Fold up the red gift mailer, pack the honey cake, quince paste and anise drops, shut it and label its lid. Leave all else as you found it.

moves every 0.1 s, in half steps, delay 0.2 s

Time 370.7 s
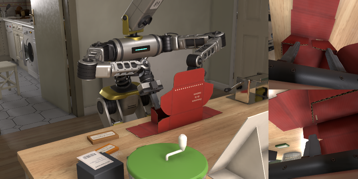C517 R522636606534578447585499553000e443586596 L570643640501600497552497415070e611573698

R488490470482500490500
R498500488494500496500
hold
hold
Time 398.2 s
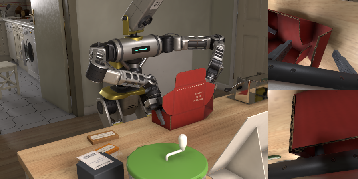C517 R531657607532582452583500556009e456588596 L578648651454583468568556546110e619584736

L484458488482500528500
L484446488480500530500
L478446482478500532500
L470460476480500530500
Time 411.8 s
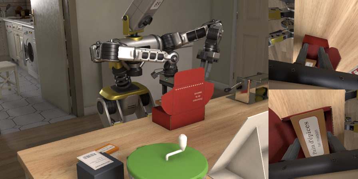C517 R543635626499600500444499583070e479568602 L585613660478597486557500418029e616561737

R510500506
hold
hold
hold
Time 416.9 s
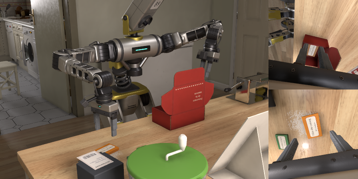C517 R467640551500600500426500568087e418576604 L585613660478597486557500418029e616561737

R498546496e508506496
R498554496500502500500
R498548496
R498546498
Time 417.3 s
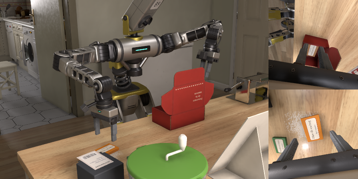C517 R467648551500600500427500568087e419578603 L585613660478597486557501418029e616561737

R500542498500500500500
R500540500
R500536500
R500522500
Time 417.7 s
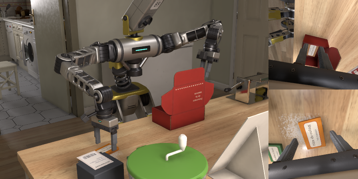C517 R466657550499600500427500568087e421581602 L585613660478597486557500418029e616561737

hold
hold
R500498500500500500469
hold
R500500500
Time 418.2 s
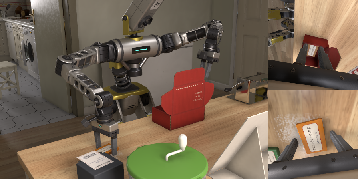C517 R466660550499600500427500568087e421582602 L585613660478597486557500418029e616561737

hold
hold
hold
hold
hold
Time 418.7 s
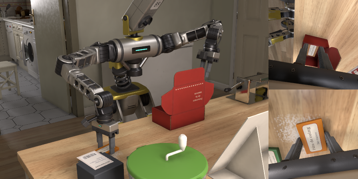C517 R466660550499600500427500568060e421582602 L585613660478597486557500418029e616561737

R500470500
R502440504
R514424522500502500500
R530428544500504500500
R545446566500506500500e486476508
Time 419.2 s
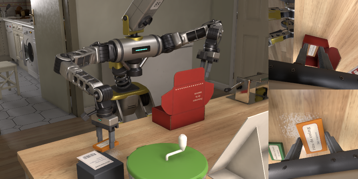C517 R468650552500600500427500569060e419579603 L585613660478597486557500418029e616561737

R553466580502508500500e494482504
R555478586502510500500e502486500
R557478586502508500500e506488498
R559478585502508500500e514488494
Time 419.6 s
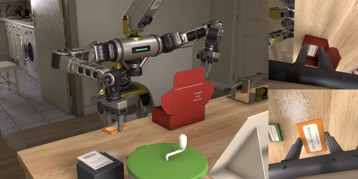C517 R478641568499600499431500573060e417575604 L585613660478597486557500418029e616561737

R559476585500508500500e520484492
R559478585500508500500
R559480583502508500500
R567484577502508500500
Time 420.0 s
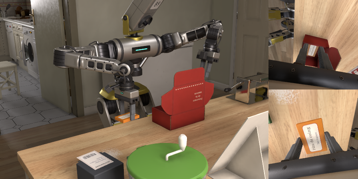C517 R491636587499600499436500577060e421572602 L585613660478597486557501418029e616561737

R573488573502506500500
R581494567502504500500e582482481
R585498559500504498500
R586502555500504498500
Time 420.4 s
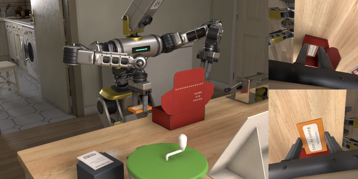C517 R507633603499600500440499580060e436569598 L585613660478597486557500418029e616561737

R588504557500504498500
R590504555500504500500e602494503
R590502555500504500500e602492511
R588502555e598498517
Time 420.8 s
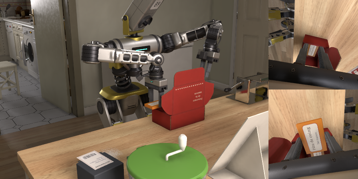C517 R526634615499600500442500582060e458567597 L585613660478597486557500418029e616561737

R584502553500502498500e592502523
R574504547500504498500
R560502537
R534500522
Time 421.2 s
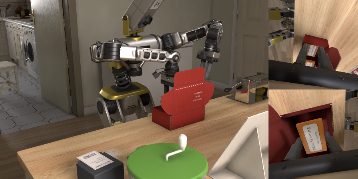C517 R544635626499600500444500583060e478568602 L585614660478597486557501418029e616561737

hold
hold
R500500498
hold
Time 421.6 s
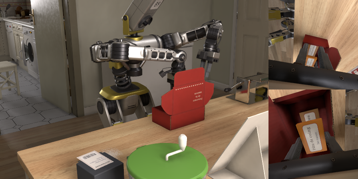C517 R548635629500600500445500583060e482568604 L585613660478597486557500418029e616561737

R500504500
R500530498
R502560496
R502574498e510534500
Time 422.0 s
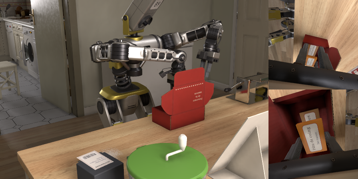C517 R549638629500600500445500583060e483570604 L585613660478597486557500418029e616561737

R500570500
R500556500
R500544500
R500524500
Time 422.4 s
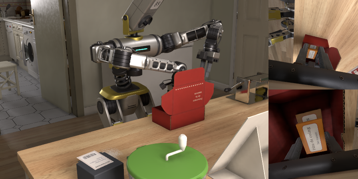C517 R549652629499600500444500583060e485577604 L585613660478597486557500418029e616561737

R500506500500500500515
hold
hold
hold
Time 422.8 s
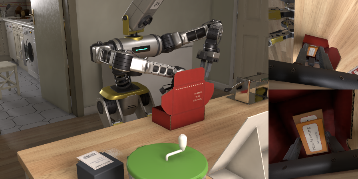C517 R549655629500600500444500583075e485579604 L585613660478597486557500418029e616561737

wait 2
R500468500
R498434500
R492410498e482448496
R482408492500502500500e472446494
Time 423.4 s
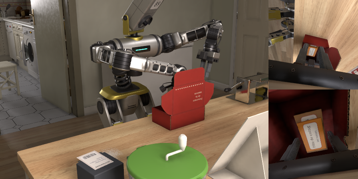C517 R549648628500600500445500583075e484576603 L585613660478597486557500418029e616561737

R454436472500512498500e442462483
R424472453500522498500e412480473
R410492443500526498500e396490473
R410496443500526498500
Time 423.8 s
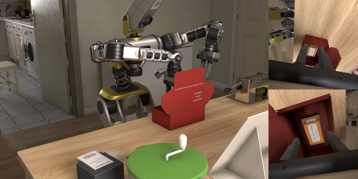C517 R539635623501600499452501588075e471567600 L585613660478597486557501418029e616561737

R410496443500526498500
R408496443500526496500
R408498443500526496500
R411498441498524498500e398506513
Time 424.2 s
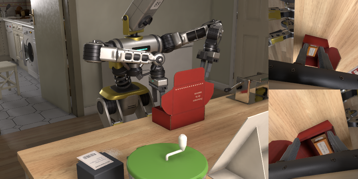C517 R519634611504600499470502595075e447568597 L585613660478597486557500418029e616561737

R423498437498524498500e414502519
R439500433500528498500
R459504434500532498500
R475506436498534496503
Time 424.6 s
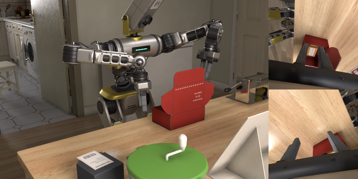C517 R502633597506600497489503599075e427569601 L585613660478597486557501418029e616561737

R489506434498536496500
R495506430498538494503
R501508428498538494500
R501508428498536494504
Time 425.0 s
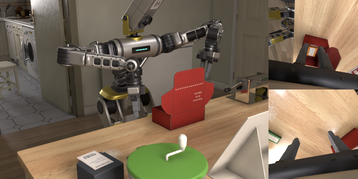C517 R499635582509599495516504599081e424571601 L585613660478597486557500418029e616561737

R501508428498536496500e516502494
R501508428498536496503e518500494
R501508428498536494500e524500492
R501508428498538494503
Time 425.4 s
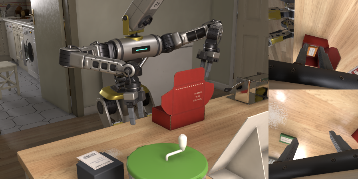C517 R499636567510599491543504590088e428572600 L585613660478597486557500418029e616561737

R501508428498538494500
R499508426498536494503
R499508426498536494500
R501508428498536496504
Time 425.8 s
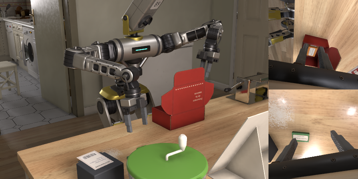C517 R499638551511599487567502575094e434574598 L585613660478597486557500418029e616561737

R501508432498534496500
R501508440498532496500
R500504464498520496500
hold
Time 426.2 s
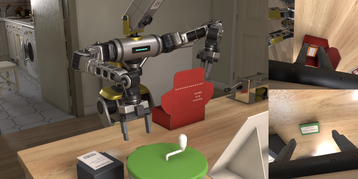C517 R499640536511598484584500555098e443577596 L585613660478597486557500418029e616561737

hold
R500500500500498500503
hold
R500500500500500500500
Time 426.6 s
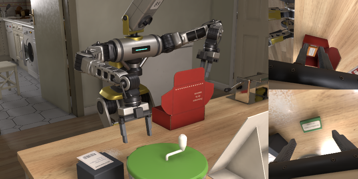C517 R499640535511598483585499553101e444577596 L585613660478597486557500418029e616561737

hold
hold
R500522498
R500544498
R498554498e512520498
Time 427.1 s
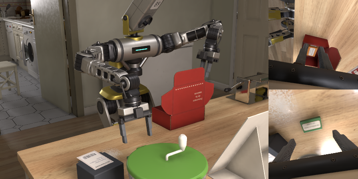C517 R499642534511598483585499553101e444578596 L585613660478597486557500418029e616561737

R498550498e510516498
R500544500
R500540500
R500538498
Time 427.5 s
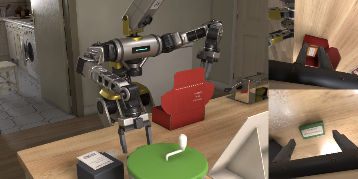C517 R499653534511598483585499553101e446582596 L585613660478597486557500418029e616561737

R500534500
R500522500
hold
hold
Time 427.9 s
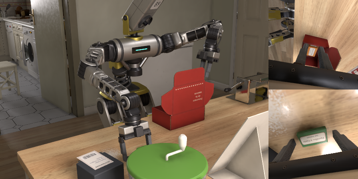C517 R499660534511598483585499553101e447586596 L585613660478597486557500418029e616561737

R500500500500500500469
R500500500
hold
hold
hold
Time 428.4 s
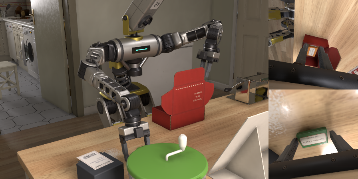C517 R499660534511598483585499553074e447586596 L585613660478597486557500418029e616561737

hold
R500468500
R500436506
R500424532
R499436562e446452506
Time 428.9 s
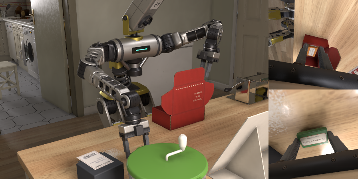C517 R499653534511598483585499553074e445583596 L585613660478597486557501418029e616561737

R499454586
R499470600500498500500
R499478606
R499480606502498500500
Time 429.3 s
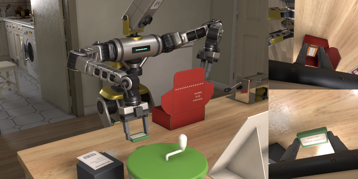C517 R499642551511598482585500553074e432574598 L585613660478597486557501418029e616561737

R499480606e464484514
R499480608
R499480608502498502500
R503480606
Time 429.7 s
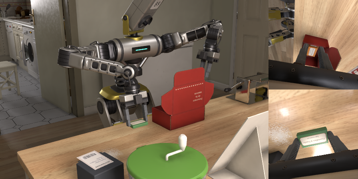C517 R499638574512598482584500554074e423571602 L585613660478597486557501418029e616561737

R517482604
R535486600e534478490
R557492588502498500500
R575498573
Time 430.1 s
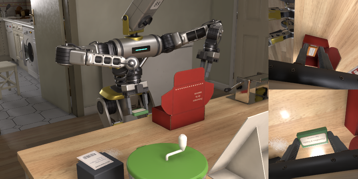C517 R502634597511598482584500554074e425569601 L585613660478597486557500418029e616561737

R587504565
R591504559
R592504557e612488497
R590504557
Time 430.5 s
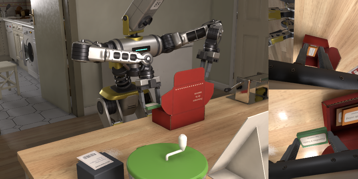C517 R520634611511598483583500555074e447566597 L585613660478597486557500418029e616561737

R590502557
R588502557500498498500
R578502549
R562502539e570500525
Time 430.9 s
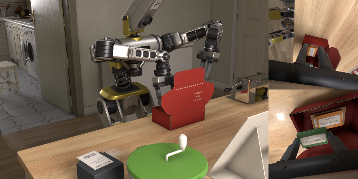C517 R540635624511598483583500555074e471565600 L585613660478597486557500418029e616561737

R536502522
hold
R500500500
hold
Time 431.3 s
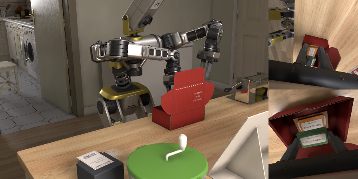C517 R549635629512598483583500556074e481565604 L585613660478597486557500418029e616561737

R500504500
R500526498
R500550498500502500500
R502558498
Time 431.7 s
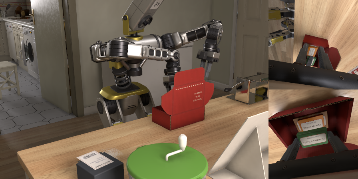C517 R549637629512598483583500556074e481567603 L585613660478597486557500418029e616561737

R500556498
R500546500
R500536500
R500520500
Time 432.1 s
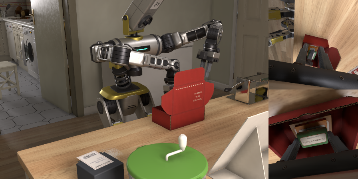C517 R549649629512598483583500555074e483574603 L585613660478597486557500418029e616561737

R500506500500500500514
hold
hold
hold
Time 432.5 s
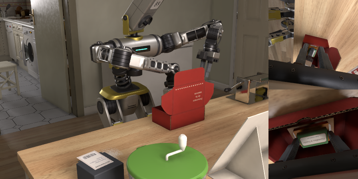C517 R549652629512598483583500555088e483575603 L585613660478597486557500418029e616561737

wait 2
R498470502e498476502 L500472490494500506500
R498440502e492456502 L498444478490502514500
R494424502e486456500 L498420470486502520500
R490428498500498502500e478464496 L496414462484502522500
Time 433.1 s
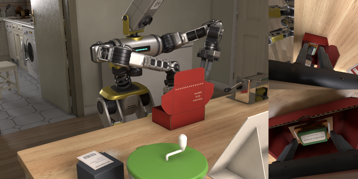C517 R549645629512598483583499555088e483570603 L585607658473595482556500417029e616560738

R486446492500486504500e474472494 L492418446486502520500
R484466490502472504496 L485432430488502516500
R480478486502466504500 L477456416494500510500
R476480484500464506494 L473476410498500504500
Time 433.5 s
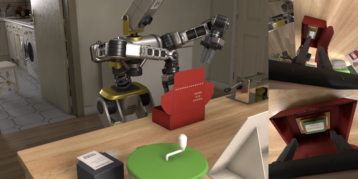C517 R546633628512598485577501564087e477564602 L583590646460588473555500416029e615556731

R474482484500464506500 L471486406e475470410
R472482484502464506497 L471492406
R472482482502464506500 L471492406
R474482482500466506496 L471494408
